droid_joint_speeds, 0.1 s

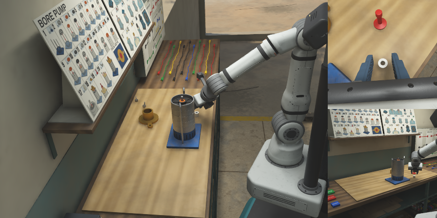R joints -28 -10 135 -52 42 -90, 446 76 58, 58 -28 -77, -44 -90 0, 35. Torso joints 280. Base. Camera -178 1280 871, 48 -71 -51, -86 -51 -9

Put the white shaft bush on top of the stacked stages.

[0.00, 0.02, 0.00, -0.02, -0.01, 0.02, 0.68, 0.000, 0.000, 0.000, 0.00]
